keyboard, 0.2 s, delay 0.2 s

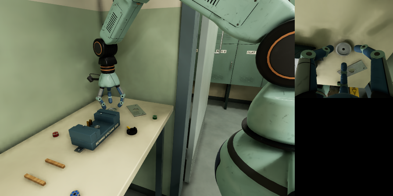R -169 313 698, 1 100 0, 67 -1 75, 60, tips 0 -38 147, 33 19 147, -33 19 147. Base. Camera 356, 0 38 93, 100 1 0

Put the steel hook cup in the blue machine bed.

> f10
